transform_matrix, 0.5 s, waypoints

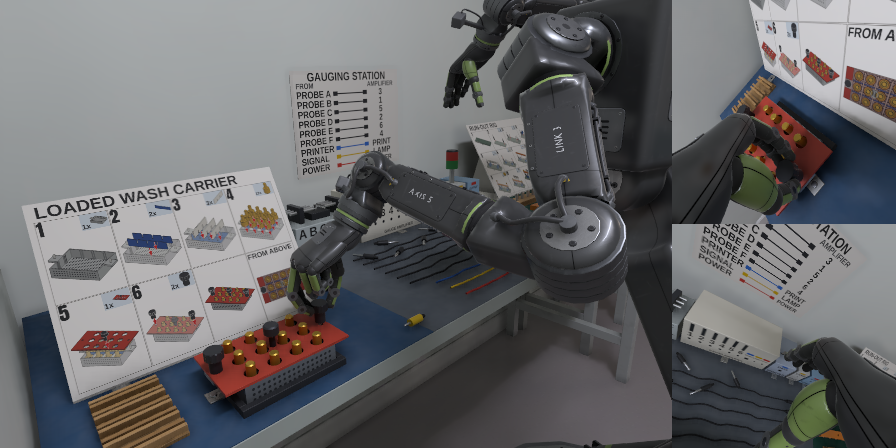R 424 51 362, 0 0 -100, 100 0 0, 96, tips 15 -12 123, 21 106 124, 4 106 125, -13 107 122, -28 104 102. L 146 553 77, 1 0 -100, -5 -100 0, 20, tips 15 -29 124, 24 -63 125, 6 -64 126, -10 -43 56, -22 -42 51. Base. Camera -444 750 394, 89 -36 -29, -39 -92 -6
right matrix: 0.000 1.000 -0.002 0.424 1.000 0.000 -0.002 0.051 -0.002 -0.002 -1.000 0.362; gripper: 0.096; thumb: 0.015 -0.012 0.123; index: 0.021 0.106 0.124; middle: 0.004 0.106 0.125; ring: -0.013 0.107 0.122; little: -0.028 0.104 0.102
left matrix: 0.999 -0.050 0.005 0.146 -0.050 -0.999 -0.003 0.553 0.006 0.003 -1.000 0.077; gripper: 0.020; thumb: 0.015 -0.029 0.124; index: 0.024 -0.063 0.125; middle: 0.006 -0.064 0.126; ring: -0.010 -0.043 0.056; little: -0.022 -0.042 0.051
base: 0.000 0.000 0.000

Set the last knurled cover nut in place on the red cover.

right matrix: 0.000 1.000 -0.002 0.423 1.000 0.000 -0.001 0.051 -0.001 -0.002 -1.000 0.363
left matrix: 0.637 -0.771 -0.002 0.145 -0.771 -0.637 -0.007 0.553 0.005 0.006 -1.000 0.077; gripper: 0.005; thumb: 0.017 -0.048 0.118; index: 0.022 -0.053 0.122; middle: 0.006 -0.056 0.122; ring: -0.011 -0.043 0.055; little: -0.022 -0.041 0.051
